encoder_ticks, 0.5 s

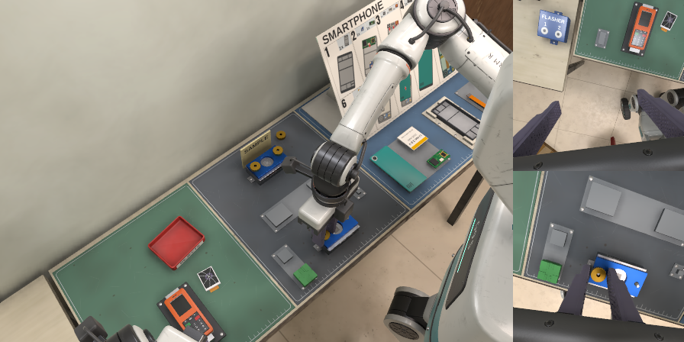R joints 114 16 -115 108 -72 67 96, 382 -32 850, 0 0 -100, -21 -98 0, 30. L joints -23 125 34 95 122 -93 23, 421 390 1035, 0 0 -100, 0 -100 0, 128. Torso joints 278. Base. Camera 246 396 1743, 32 -47 -83, -87 -48 -6
3349,2225,742,3275,1233,2810,3135,30,1786,3467,2434,3125,3437,988,2306,128,278,0,0,2048

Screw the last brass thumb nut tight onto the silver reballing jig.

3363,2231,756,3274,1250,2827,3124,34,1787,3467,2434,3125,3437,988,2306,128,278,0,0,2048
